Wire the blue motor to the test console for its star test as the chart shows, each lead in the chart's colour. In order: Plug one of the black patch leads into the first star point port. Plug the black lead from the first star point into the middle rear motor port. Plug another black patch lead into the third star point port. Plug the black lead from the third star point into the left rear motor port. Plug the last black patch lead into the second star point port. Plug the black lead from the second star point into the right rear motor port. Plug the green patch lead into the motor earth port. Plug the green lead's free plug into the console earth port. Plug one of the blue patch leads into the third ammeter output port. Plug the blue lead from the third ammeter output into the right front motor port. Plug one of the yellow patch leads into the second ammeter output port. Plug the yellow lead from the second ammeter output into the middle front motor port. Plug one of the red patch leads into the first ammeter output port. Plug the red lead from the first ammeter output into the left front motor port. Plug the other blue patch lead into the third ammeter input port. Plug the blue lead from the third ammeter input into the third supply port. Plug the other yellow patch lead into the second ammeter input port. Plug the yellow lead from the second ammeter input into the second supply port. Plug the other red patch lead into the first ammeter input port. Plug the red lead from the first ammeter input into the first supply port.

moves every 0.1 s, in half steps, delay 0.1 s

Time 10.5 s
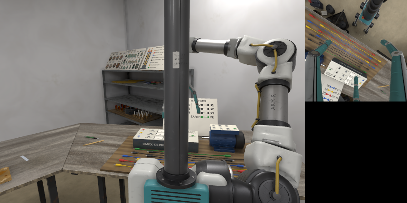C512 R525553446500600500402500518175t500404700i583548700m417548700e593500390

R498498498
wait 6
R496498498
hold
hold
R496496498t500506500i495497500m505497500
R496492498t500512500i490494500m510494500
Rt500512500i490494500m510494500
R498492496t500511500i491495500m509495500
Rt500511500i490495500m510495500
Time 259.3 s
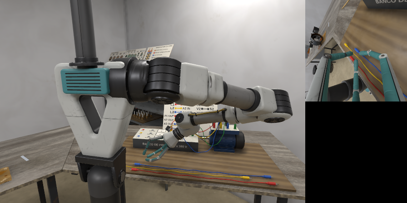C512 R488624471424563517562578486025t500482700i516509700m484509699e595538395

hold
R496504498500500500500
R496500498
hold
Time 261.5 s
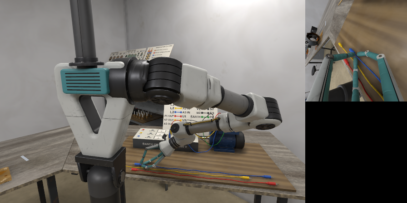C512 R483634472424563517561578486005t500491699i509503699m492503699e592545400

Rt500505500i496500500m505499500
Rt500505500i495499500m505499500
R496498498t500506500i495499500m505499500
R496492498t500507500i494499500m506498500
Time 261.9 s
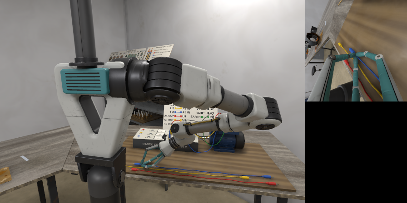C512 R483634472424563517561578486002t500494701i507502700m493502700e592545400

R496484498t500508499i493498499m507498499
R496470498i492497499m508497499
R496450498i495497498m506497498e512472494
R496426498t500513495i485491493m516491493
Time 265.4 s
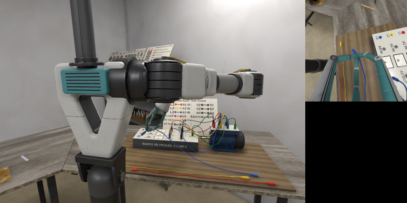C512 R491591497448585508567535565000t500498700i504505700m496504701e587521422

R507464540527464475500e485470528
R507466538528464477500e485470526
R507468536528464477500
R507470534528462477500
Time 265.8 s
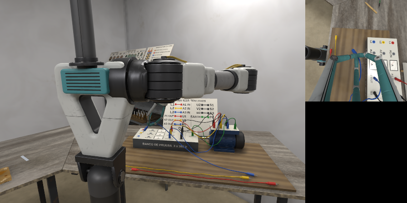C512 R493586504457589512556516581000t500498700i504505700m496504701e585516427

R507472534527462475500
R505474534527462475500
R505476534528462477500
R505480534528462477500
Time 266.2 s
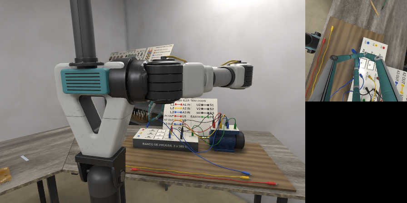C512 R495582510465592517538497592000t500498700i504505700m496504701e582513431

R505482534528462477500
R503488536527462475500
R497494536527462475500
R493504536528462477500e488494516
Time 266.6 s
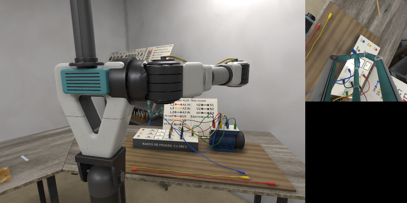C512 R496580516472593524517480596000t500498700i504505700m496504701e580512434

R489510536528464477500
R485520532530464477500
R481526528530462477500
R478538522530462477500
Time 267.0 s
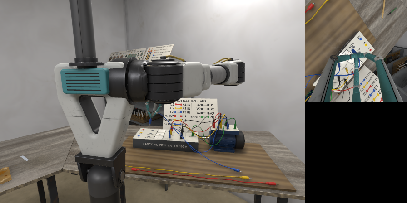C512 R495582522478592533494465594000t500498700i504505700m496504701e578512436

R476544519528462477500
R476556515526466479500
R476560515522472484500
R480564514514482488500
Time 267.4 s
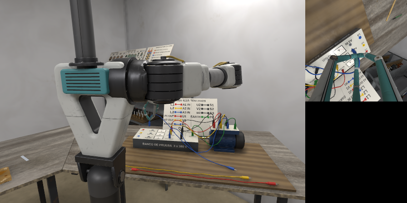C512 R492589526481589542472454584000t500498700i504505700m496504701e576517438

R486558514508490494500
R490540510
R496522504
hold
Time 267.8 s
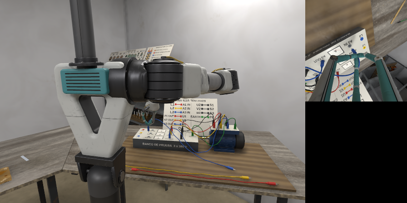C512 R491598529482587545465452580000t500498700i504505700m496504701e574522439

R498500498
hold
hold
hold
hold
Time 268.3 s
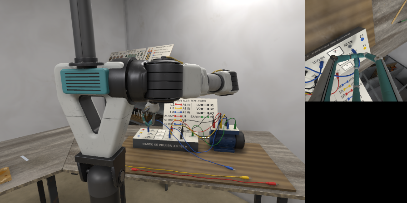C512 R491599529482587545465451580000t500498700i504505700m496504701e574523439

R496504492
R496510486
R496514486
R498514490
R498514498
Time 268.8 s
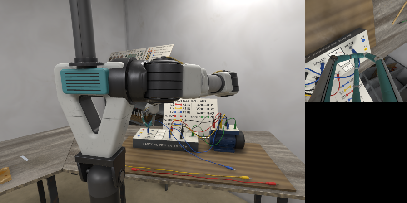C512 R491601527482587545465451580000t500498700i504505700m496504701e575524439

R498514502
R498514506e496500504
R496512508e496500504
R496512508
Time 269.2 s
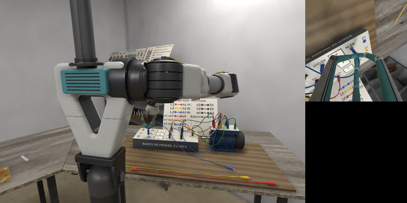C512 R491603529482587545465451580000t500498700i504505700m496504701e574525439

R494512506
hold
hold
hold
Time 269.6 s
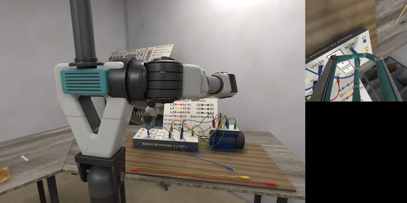C512 R490605529482587545465451580000t500499699i504505700m496505701e573525440

hold
hold
R500510498t500538479i453470467m548470466
R502520496t500540477i452469465m550469464
R504530494i451469464m550469463
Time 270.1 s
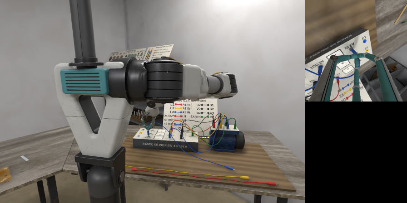C512 R490605529481587545465451580000t500500699i504506700m496505701e573526440

R504534492
R502532494
R502532494t500534482i456470470m545470469
R500530494i456470469m546470468
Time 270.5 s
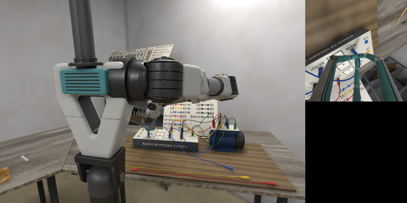C512 R491609529481587546465450579000t500502698i504507700m496506701e574528439

Rt500532483i457471471m544471470
Rt500533482i456470470m545470469
Rt500534482i455469469m546469468
Rt500535481i454468467m547469466
Rt500536480i453468466m549468465
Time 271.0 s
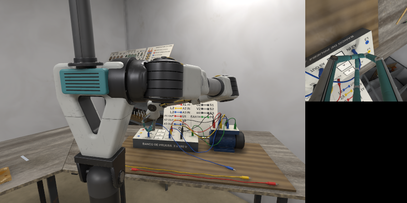C512 R491609529481586547465450579000t500502697i503507700m496506701e574529438

Rt500537479i452467465m550467464
Ri451467464m550467463
hold
Rt500537479
R498520498
R498510500
R496500502
R496494504
R496490504i452467464
R496494502t500525487i463474476m538475475
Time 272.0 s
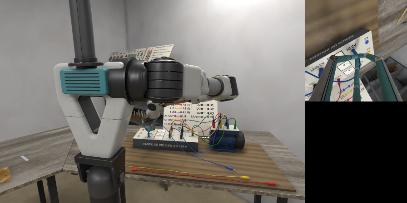C512 R491608529481587546465451580000t500502698i503506700m496506701e573528439

R496498502t500502497i488489492m513489491
Rt500486501i507500498m494500498
R496498498t500495501i502498499m499499499
R500482488t500493502i506502501m495503500
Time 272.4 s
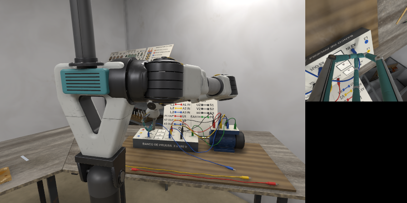C512 R491608529481587545465451580002t500493698i506504698m493503699e573528439

R506462478t500491501i510505502m490506501
R515432464498498498500t500490500m488508500e530452477
R527410447492498494500t500494500i505503500m494504500
R545402435484494486500m499501500
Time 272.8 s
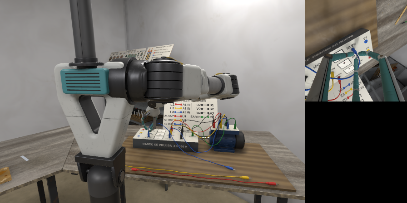C512 R492602526482588545465452580024t500482699i516508700m483510699e577522437

R562410427474490481500m502499500
R582436422467488475500
R598464422461486471500
R608490426459486469500e519448474
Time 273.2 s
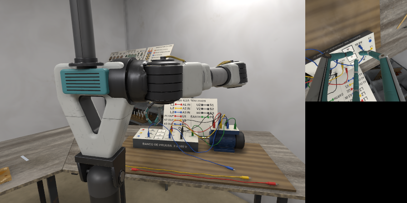C512 R503589514489594533457466583024t500482699i516509700m484509699e581510432

R610506430457484469500e510462484
R609518436457484469500e506470490
R607524440457484467500e500482498
R605526442457486467500e496488504
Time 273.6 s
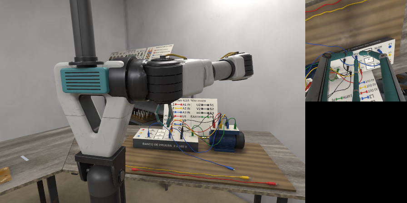C512 R522591502503599511446492584024t500481699i516509700m484509699e583504430

R603528444459486467500e494490506
R603530444459486467500
R603532444459484467500
R603532444459484467500
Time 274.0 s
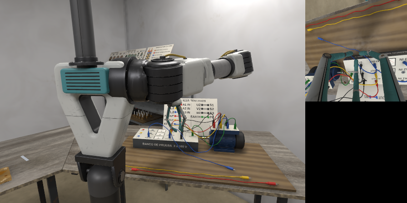C512 R542596491522597487440524577024t500481699i516509700m484509699e582503431

R603536444459484467500
R603540442459486467500
R605544442459486467500e490520514
R607552440459486469500
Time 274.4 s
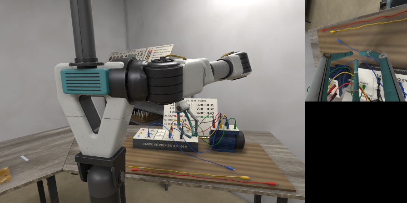C512 R558601482538588472440547565024t500481699i516509700m484509699e580506433

R607560440459484469500
R601574442461484469500
R593588444463486471500
R575590454473488477500
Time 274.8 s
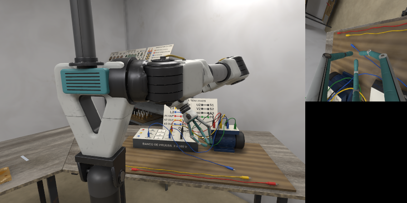C512 R576610472554573458445569548024t500481699i516509700m484509699e578513436

R555586463482492484500
R535572475e490544506
R522558482
R510536490
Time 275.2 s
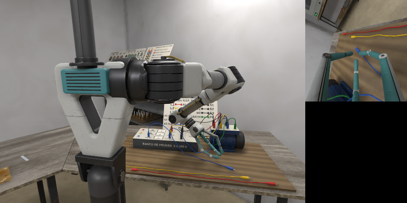C512 R585623466561563452450578538024t500482699i516509700m484509699e576521437

hold
R498504498
hold
hold
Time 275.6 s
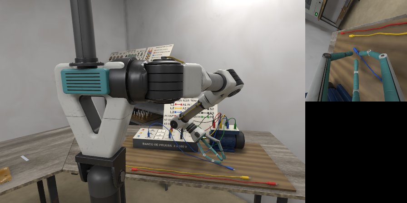C512 R586627466562563453450578538024t500481699i516509700m484509699e576522437

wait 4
R498496500
hold
hold
R508504494500508500500t500504500i496498500m503498500
R518512488500514498500t500505499i493496498m506497499
R522520486500518498500t500502500i498499500m501500500
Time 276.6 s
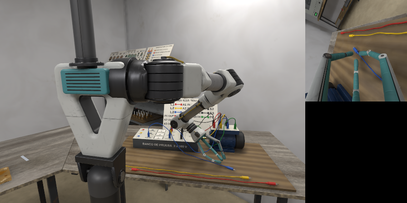C512 R587628465560563451451578539017t500485699i512507699m487508699e576523437

R518524488500518500500t500503499i496498499m503498499
R510524492t500510497i488494496m512493496
R502524496t500502499i497499499m503498499
R500522498t500496502i505503502m496502502
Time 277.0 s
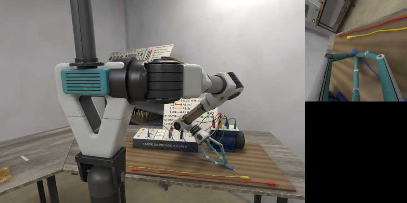C512 R590632463556563446454578543001t500492697i505503697m494503697e576526437

R498518498
R498512498
hold
Ri502502501m499502501
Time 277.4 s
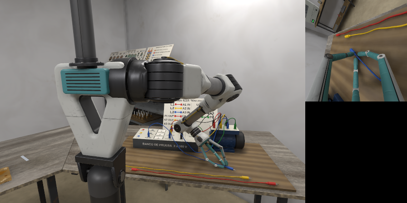C512 R590634464556563446454578543013t500486700i511505699m489505699e575528437

Rt500503500i499501501m501501501
Rt500506500i496500501m504500501
hold
Rt500506499i495499500m505500500
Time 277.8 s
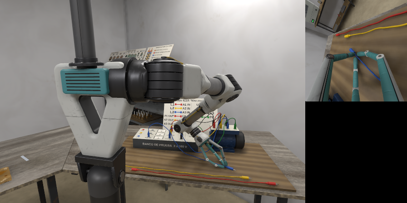C512 R590634464556563446454578543005t500491700i508503699m492503699e575528437

Rt500506500i495499500m505499500
Rt500501500i495499500m505499500
Ri494499500m505499500
Rt500500499i494498499m506498499
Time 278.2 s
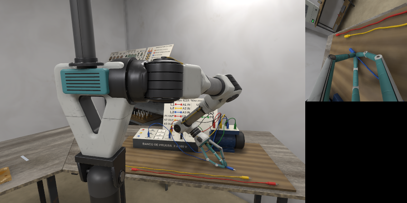C512 R590634464556563446454578543002t500492700i506502700m493502700e575528437

Ri493498499m507498499
Ri492498499m508498499
Ri496500499m505500499
Rt500510497i486495494m514495494
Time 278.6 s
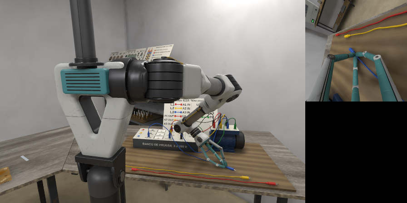C512 R590634464556563446454578543002t500491700i506501701m494501701e575528437

Rt500518493i476489488m524490488
Rt500522491i469485484m530486484
Ri471486484
R498492498t500514494i477489489m522490489
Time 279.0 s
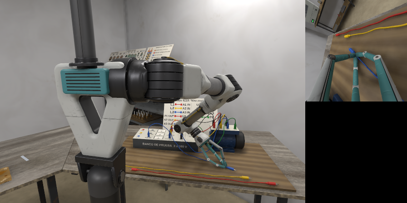C512 R590634463556563446454578543000t500494699i505501701m495501700e575528437

R498484498t500508497i484493493m515493493
R498466498t500506498i487495495m512495495
R496448498t500507498m513495495e512468494
R496424500t500508497i485493493m515493493e516454492
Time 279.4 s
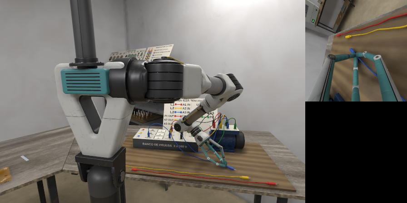C512 R590631463556563447454578543000t500494699i506501701m494501701e576526436

R496412500t500509497i483492493m516493493
R498426498t500510496i482491492m518492492
Rt500511496i481491491m519491491
Rt500512495i479490490m520490490
